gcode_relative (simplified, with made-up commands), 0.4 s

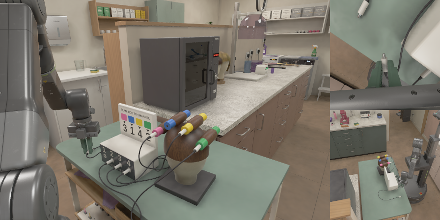R 373 382 892, 1 1 -100, 68 -73 0, 10. Base. Camera 37 -359 1327, 70 63 -34, 67 -75 -3

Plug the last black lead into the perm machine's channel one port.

G91 G1 X-5.5 Y-23.1 Z-6.8 A0.0 B0.0 C-31.7 S0.1
